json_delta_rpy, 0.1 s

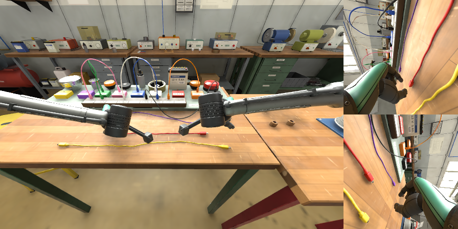R 498 -215 929, 3 -71 -70, 100 -1 6, 10, tips 15 29 124, 15 65 125, 6 43 74, -10 40 66, -21 39 59. L 500 249 899, 6 71 -70, -100 2 -6, 10, tips 15 -29 124, 15 -64 125, 7 -43 74, -10 -40 66, -21 -39 59. Base. Head 0 27. Camera 188 0 1223, 77 0 -64, 0 -100 0

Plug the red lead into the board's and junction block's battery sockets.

{"left": {"position": {"x": -0.2, "y": -1.0, "z": -4.9}}}
